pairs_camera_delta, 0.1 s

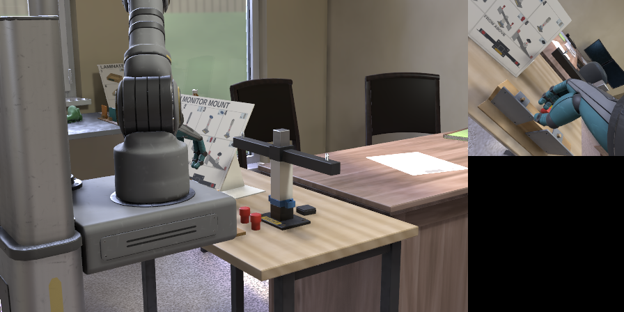R -110 22 1590, 3 98 21, 83 -14 54, 17, tips 12 25 105, 20 54 105, 5 54 105. Base. Camera 514, -2 -98 -22

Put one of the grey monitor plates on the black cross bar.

position x=+0 y=+13 z=+2 rotation rx=+0.1 ry=+0.0 rz=+0.0 grip=-1 thumb thumb_x=+0 thumb_y=+0 thumb_z=+0 index index_x=+0 index_y=+0 index_z=+0 middle middle_x=+0 middle_y=+0 middle_z=+0
